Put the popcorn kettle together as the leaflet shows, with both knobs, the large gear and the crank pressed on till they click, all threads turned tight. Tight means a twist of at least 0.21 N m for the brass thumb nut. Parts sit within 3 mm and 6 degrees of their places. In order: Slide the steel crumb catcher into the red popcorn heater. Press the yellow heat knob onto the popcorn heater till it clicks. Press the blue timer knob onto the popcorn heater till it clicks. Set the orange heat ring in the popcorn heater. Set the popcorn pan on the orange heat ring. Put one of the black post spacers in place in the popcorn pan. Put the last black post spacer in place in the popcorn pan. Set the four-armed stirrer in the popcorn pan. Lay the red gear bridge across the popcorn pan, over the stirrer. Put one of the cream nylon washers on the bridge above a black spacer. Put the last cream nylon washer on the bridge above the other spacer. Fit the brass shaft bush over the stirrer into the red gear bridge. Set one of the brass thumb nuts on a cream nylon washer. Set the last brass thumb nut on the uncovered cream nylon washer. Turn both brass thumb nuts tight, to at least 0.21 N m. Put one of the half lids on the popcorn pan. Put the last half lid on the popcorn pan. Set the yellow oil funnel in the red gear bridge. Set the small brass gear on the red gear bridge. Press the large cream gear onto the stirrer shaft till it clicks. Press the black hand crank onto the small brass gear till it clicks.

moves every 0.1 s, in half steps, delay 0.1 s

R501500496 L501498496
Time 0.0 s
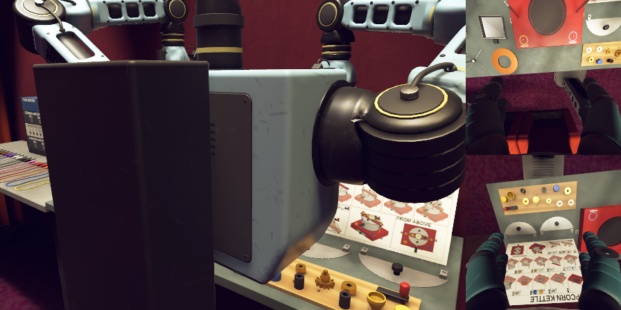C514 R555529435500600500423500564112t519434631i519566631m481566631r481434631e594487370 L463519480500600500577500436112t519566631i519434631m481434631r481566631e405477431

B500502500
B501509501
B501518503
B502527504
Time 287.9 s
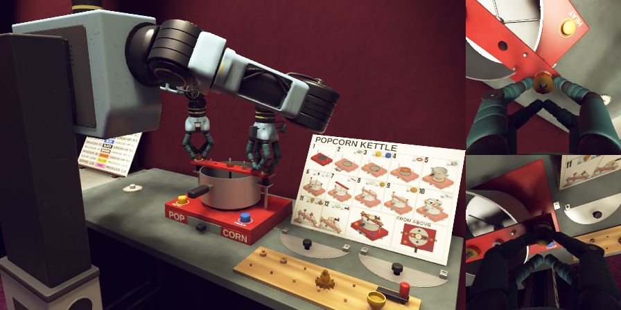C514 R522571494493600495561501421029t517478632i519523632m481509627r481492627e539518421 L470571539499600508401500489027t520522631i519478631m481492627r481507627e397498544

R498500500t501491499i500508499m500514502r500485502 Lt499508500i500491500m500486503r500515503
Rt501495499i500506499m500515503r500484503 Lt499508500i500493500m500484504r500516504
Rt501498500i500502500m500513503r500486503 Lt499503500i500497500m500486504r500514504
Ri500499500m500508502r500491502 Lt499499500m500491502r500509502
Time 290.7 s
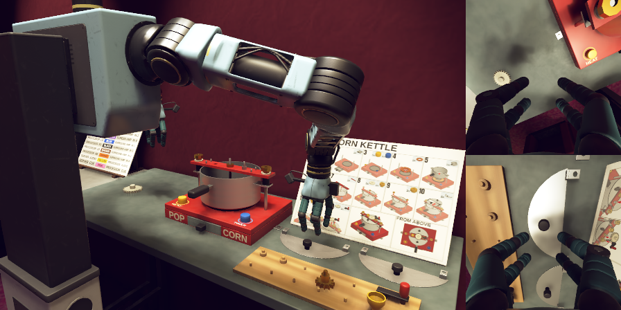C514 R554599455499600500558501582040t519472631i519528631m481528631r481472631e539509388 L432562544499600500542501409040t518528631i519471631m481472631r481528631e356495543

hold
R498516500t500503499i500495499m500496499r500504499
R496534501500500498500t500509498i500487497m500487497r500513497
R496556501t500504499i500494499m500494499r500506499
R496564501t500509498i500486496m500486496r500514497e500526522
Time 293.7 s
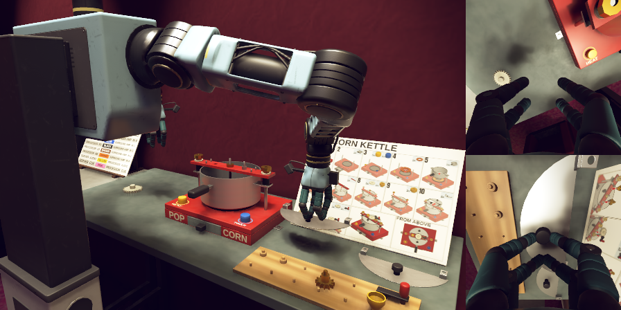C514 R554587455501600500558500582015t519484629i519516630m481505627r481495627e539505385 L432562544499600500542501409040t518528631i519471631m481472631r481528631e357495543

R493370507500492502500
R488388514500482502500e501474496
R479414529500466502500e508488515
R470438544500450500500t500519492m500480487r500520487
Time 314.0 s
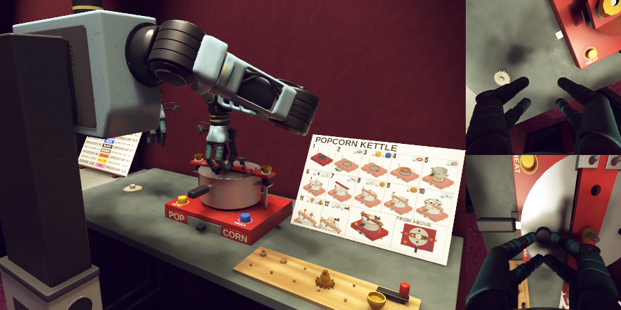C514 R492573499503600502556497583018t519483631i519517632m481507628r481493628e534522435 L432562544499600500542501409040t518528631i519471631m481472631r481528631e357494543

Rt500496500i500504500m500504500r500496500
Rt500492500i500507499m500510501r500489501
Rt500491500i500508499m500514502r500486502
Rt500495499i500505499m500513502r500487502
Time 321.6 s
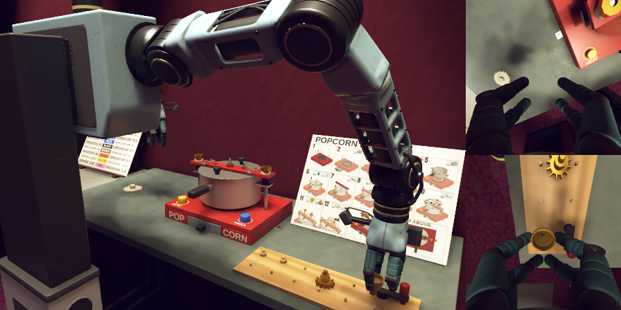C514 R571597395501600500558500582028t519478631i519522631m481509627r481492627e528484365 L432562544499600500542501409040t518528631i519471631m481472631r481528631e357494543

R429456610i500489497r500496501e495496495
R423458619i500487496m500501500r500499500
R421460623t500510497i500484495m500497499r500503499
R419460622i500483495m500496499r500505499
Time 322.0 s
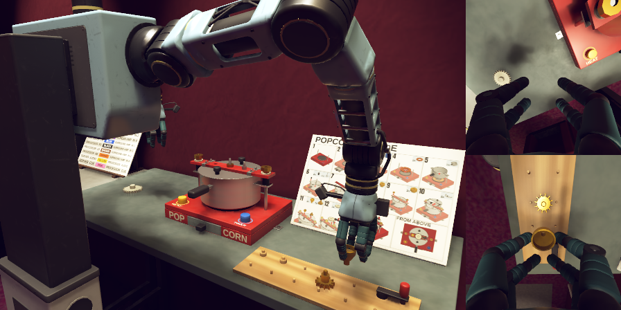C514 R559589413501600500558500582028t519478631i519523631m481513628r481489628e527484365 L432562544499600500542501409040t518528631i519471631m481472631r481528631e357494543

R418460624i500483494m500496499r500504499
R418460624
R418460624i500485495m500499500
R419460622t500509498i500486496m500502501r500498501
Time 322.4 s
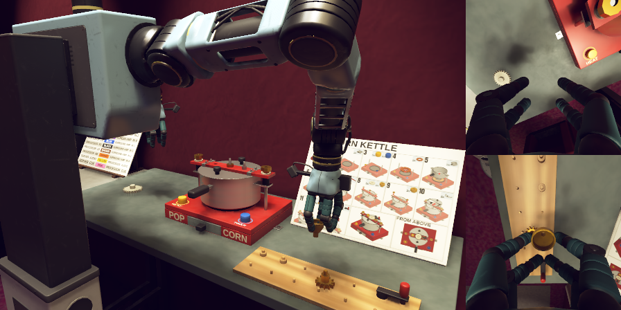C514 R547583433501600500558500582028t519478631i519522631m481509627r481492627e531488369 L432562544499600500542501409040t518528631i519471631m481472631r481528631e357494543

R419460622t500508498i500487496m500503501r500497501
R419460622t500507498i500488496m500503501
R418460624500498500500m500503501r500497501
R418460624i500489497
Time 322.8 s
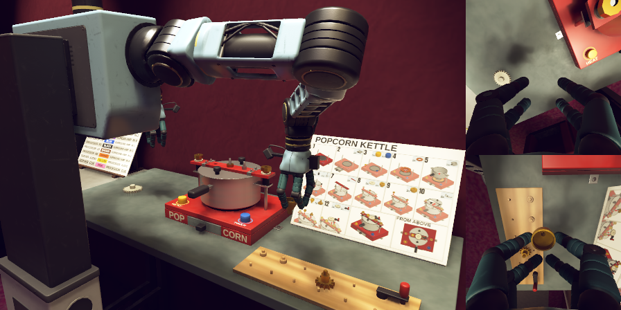C514 R536578449500600500558500581028t519478631i519522631m481512628r481490628e537498379 L432562544499600500542501409040t518528631i519471631m481472631r481528631e357494543

R418458624t500508498i500486496m500500501r500500499e535568619
R419460622t500509498i500485495m500498499r500502499
R421458623i500484495m500497499r500503499
R421460623
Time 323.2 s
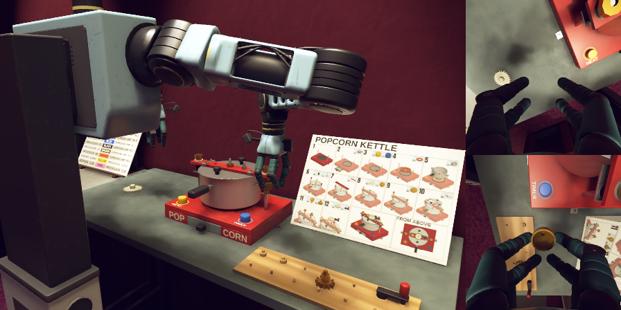C514 R522571471500600499558500582028t519478631i519522631m481511628r481490627e542509398 L432562544499600500542501409040t518528631i519471631m481472631r481528631e357494543

R418460624i500485496r500501500
R418462624t500508498i500487496m500501500r500499501
R416464624i500488497m500503501r500497501
R416468624t500507498i500489497m500504501r500496501
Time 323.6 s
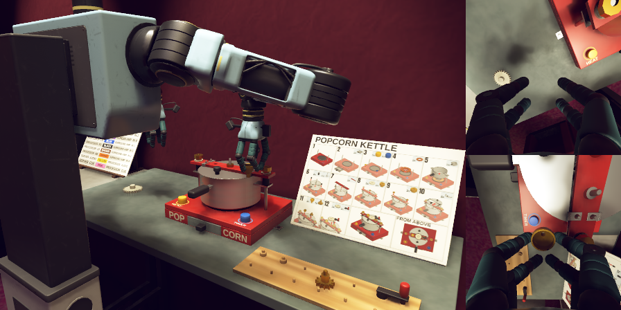C514 R512566488500600499558501582028t519478631i519522631m481511628r481491627e541515421 L432562544499600500542501409040t518528631i519471631m481472631r481528631e357494543

R416472624t500506498i500490497r500496501
R418478624
R419486620t500508498i500487496m500499500r500501500e436494629
R430498606t500510498i500484495m500496499r500505499
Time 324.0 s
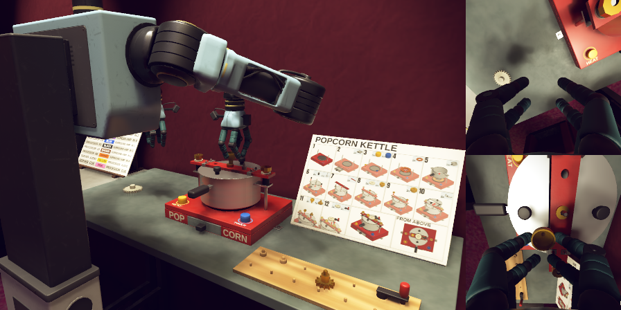C514 R498562509500600498558501582029t519478631i519522631m481514628r481487628e532516443 L432562544499600500542501409040t518528631i519471631m481472631r481528631e357494543

R441512587t500510497i500483494m500495498r500505498
R459526562
R473536538t500508498i500486496m500499500r500500499
R487530518t500507498i500488496m500503501r500497501
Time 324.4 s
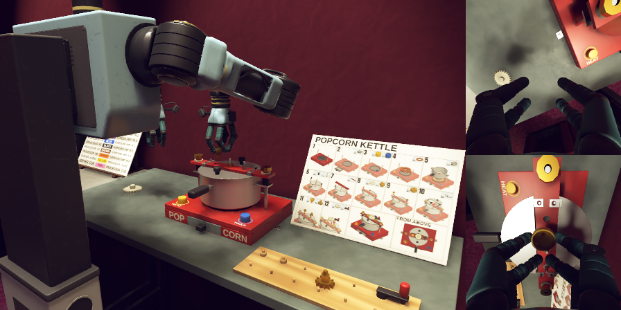C514 R490564521500600498557501582028t519478631i519522631m481510627r481492627e524516454 L432562544499600500542501409040t518528631i519471631m481472631r481528631e357494543

Rm500504502
R500508500
hold
Rt500508498i500486496m500499500r500501500
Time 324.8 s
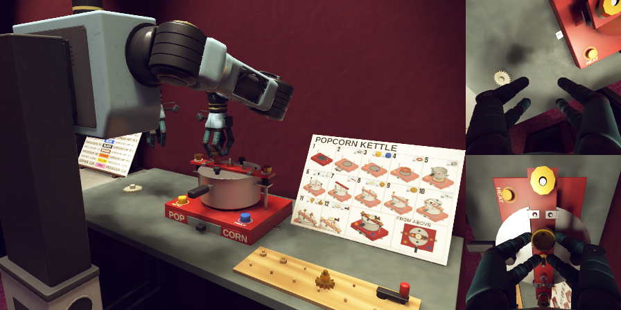C514 R489567523500600499557500582028t519478631i519522631m481513628r481489628e523517455 L432562544499600500542501409040t518528631i519471631m481472631r481528631e357494543

Rm500498499
hold
Ri500487496m500499499
R503500496
R503500494t500507498i500488496m500502500r500499500
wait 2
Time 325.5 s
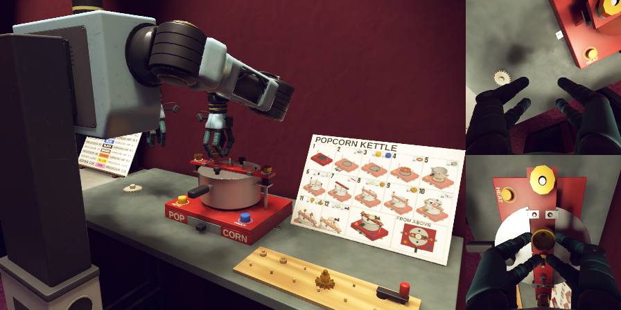C514 R489567522500600500557500582028t519478631i519522631m481512628r481490628e523517454 L432562544499600500542500409040t518528631i519471631m481472631r481528631e357494543

Rt500509498i500485496m500498500r500501500
Rt500510497i500484495m500496499r500503499
Ri500483495
Ri500484495
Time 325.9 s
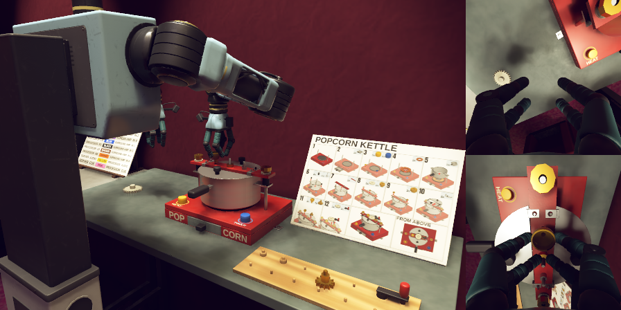C514 R489567522500600500557500582028t519478631i519522631m481510627r481492627e524517454 L432562544499600500542500409040t518528631i519471631m481472631r481528631e357494543

Rt500508498i500486496m500501501r500499501
Ri500487496m500503501r500497501
Rt500507498i500488496
Ri500489497m500503501r500497501
hold
Rt500508498i500487496m500499500r500501500
Ri500486495r500502499
hold
R498502498502500500500i500487496r500501500
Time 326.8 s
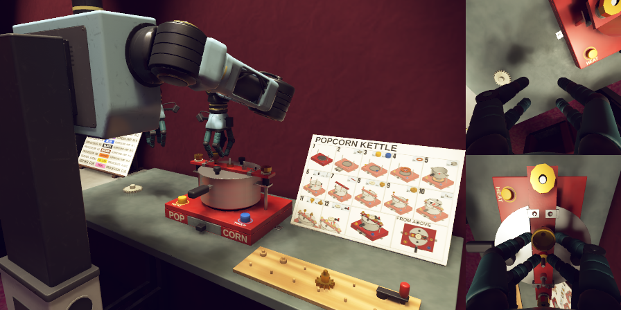C514 R489567522500600500557500582028t519478631i519522631m481512628r481490628e524517454 L432562544499600500542500409040t518528631i519471631m481472631r481528631e357494543

R498506498
R499510496
R501512496m500501500r500499500
Rt500507498i500488497m500502500r500498500
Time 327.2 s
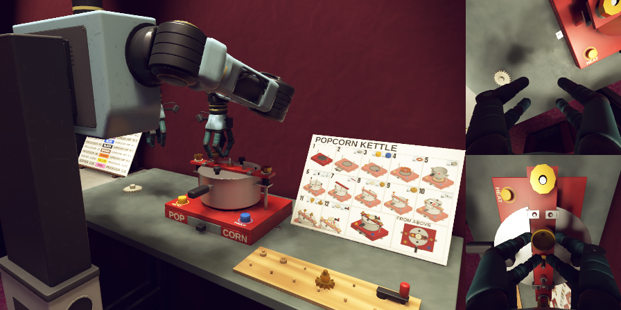C514 R489568522500600500557500582028t519478631i519522631m481512628r481490628e524518454 L432562544499600500542500409040t518528631i519471631m481472631r481528631e357494543

Ri500489497
hold
Rt500508498i500486496m500498500r500501500
Rt500510498i500484495m500496499r500504499
Rt500510497i500483494
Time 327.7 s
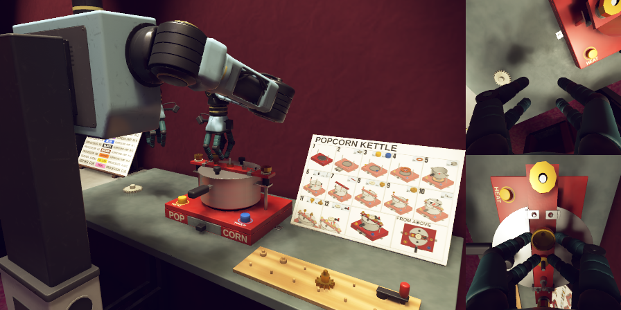C514 R489569522500600500557500582028t519478631i519522631m481512628r481489628e524518454 L432562544499600500542501409040t518528631i519471631m481472631r481528631e357494543

R498500498t500509497i500485495m500498499r500502499
R498506498t500507498i500487496m500502500r500498500
R500510498t500506498i500489497m500504501r500496501
R501512496t500506499
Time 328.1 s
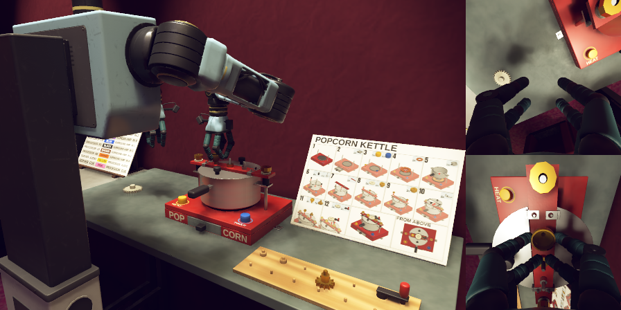C514 R489570522500600500557500582028t519478631i519522631m481511628r481490627e523518454 L432562544499600500542501409040t518528631i519471631m481472631r481528631e357494543

R501508496t500508498i500487496m500501500r500499500
R501506496t500510497i500484495m500497499r500503499
Rm500496499r500504499
Ri500483494m500496499r500504499
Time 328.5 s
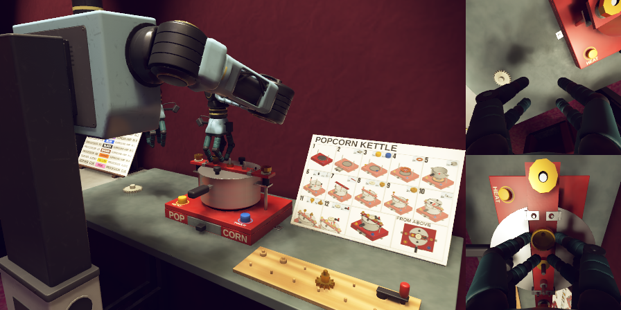C514 R489571522500600500557500582028t519478631i519522631m481511627r481490627e523519453 L432562544499600500542501409040t518528631i519471631m481472631r481528631e357494543

Ri500484495
Rt500509498i500485495m500501500r500499500
Rt500508498i500486496m500502501r500498501
Rt500505499i500492498m500501501r500499501
Rt500501500i500499500m500499500r500501500
Rt500498500i500502500m500501500r500499500
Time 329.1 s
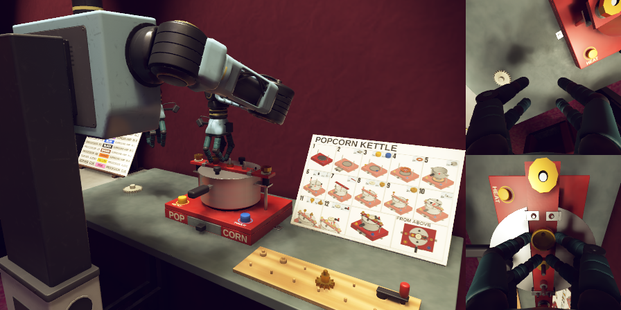C514 R489571522500600500557500582029t519477631i519523631m481510628r481491628e523519453 L432562544499600500542501409040t518528631i519471631m481472631r481528631e357494543

Rt500496500i500504500m500503500r500497500
Rt500492499i500507499m500512501r500488501
Rt500492500i500508500m500515503r500484503
Rt500497500i500504500m500514503r500484503
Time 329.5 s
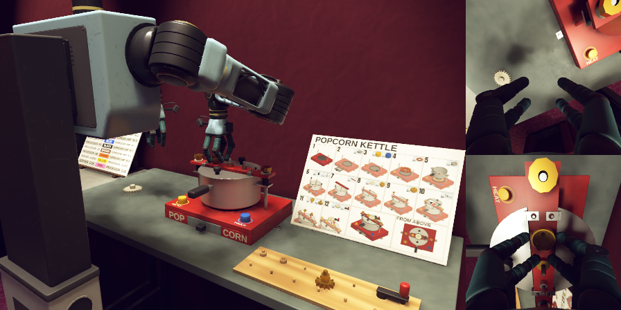C514 R489571522500600500557500582043t519470631i519529631m481519629r481483628e523519453 L432562544499600500542500409040t518528631i519471631m481472631r481528631e357494543

Rm500510502r500488502
Rt500501500m500506501r500493501
R501490496r500496501
R503472494500498500500m500503500
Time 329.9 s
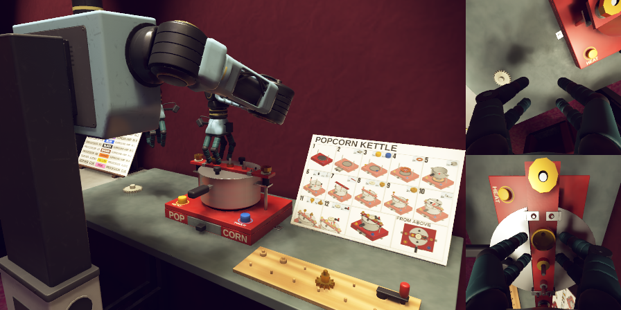C514 R489571522500600500557500582044t519470631i519531631m481528631r481472631e523519453 L432562544499600500542501409040t518528631i519471631m481472631r481528631e357494543

R506454487
R514448476500494500500r500499500
R523452459500490500500
R539466436500482500500
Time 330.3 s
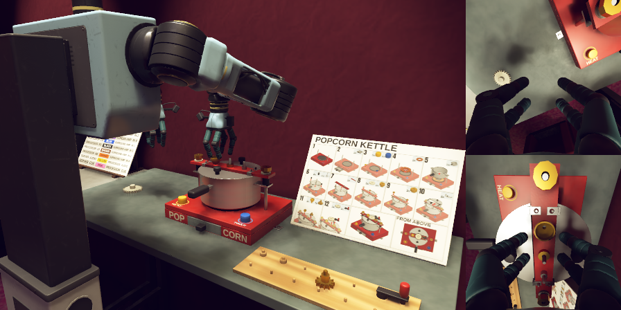C514 R491564520500600501555499583044t519470631i519530631m481530631r481470631e526517452 L432562544499600500542500409040t518528631i519471631m481472631r481528631e357494543

R553480414500476500500
R566496393498470500500e563488401
R573508380498468500500
R576518375498466500500
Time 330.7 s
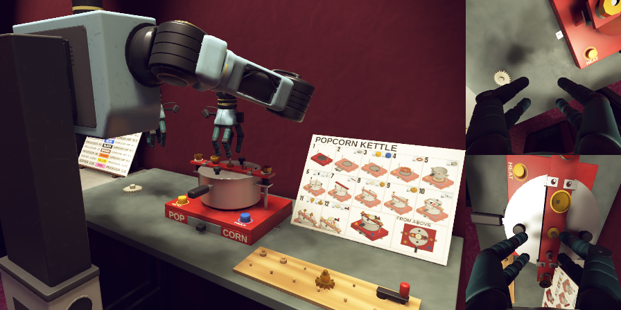C514 R501563504500600501541499591044t519470631i519530631m481530631r481470631e535515438 L432562544499600500542500409040t518528631i519471631m481472631r481528631e356494543

R576526373498466500500
R576530373498464502500
R574536374496466501500
R573542376498466502500
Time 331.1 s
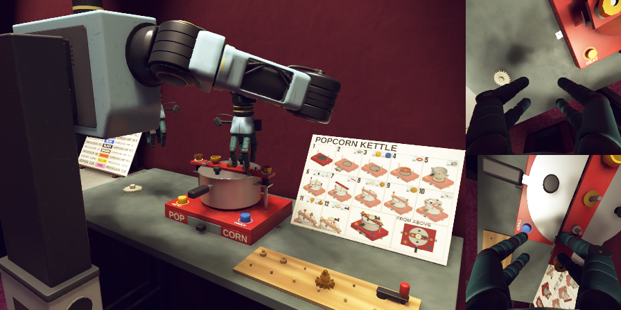C514 R511567487500600501526499597044t519470631i519530631m481530631r481470631e542513416 L432562544499600500542500409040t518528631i519471631m481472631r481528631e357494543

R573546376498466500500
R573550378498466500500
R573550378498466500500
R573550380498466500500
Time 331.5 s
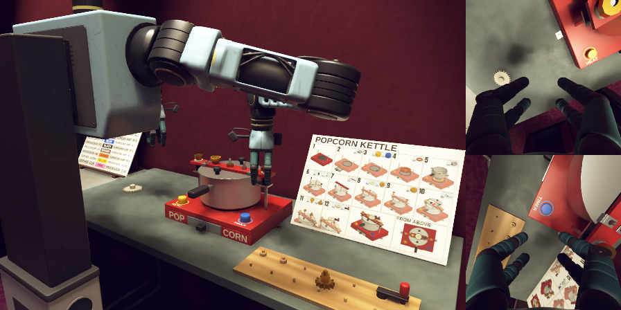C514 R523574469500600501508499600044t519470631i519530631m481530631r481470631e542508395 L432562544499600500542500409040t518528631i519471631m481472631r481528631e357494543

R571550380498466500500
R571550380498468500500
R571550380500468500500
R573550380500468500500
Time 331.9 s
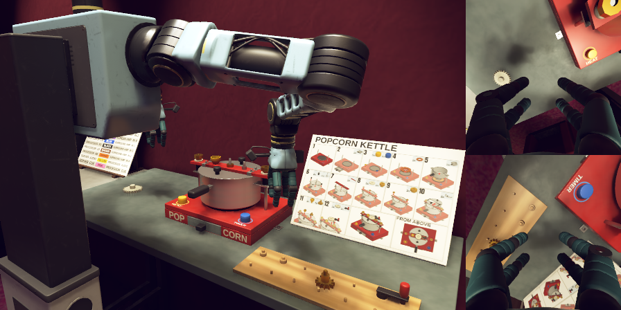C514 R534582451499600500491500600044t519470631i519530631m481530631r481470631e538499380 L432562544499600500542501409040t518528631i519471631m481472631r481528631e357494543

R573550380500466498500
R573548380500466498500
R570548382500468498500
R567546388500468498500
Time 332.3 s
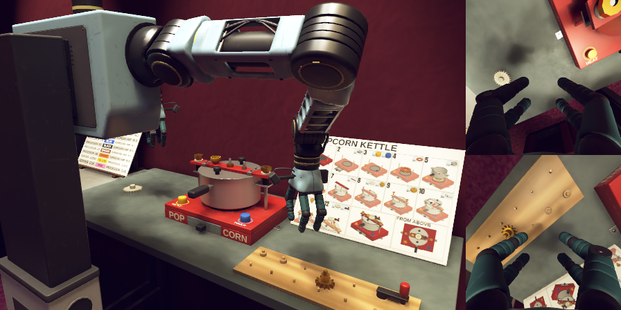C514 R546590433499600501473499596044t519470631i519530631m481530631r481470631e533491371 L432562544499600500542501409040t518528631i519471631m481472631r481528631e357494543

R562542397498472500500
R551534415498476500500
R537524437498482498500
R523512461500490498500
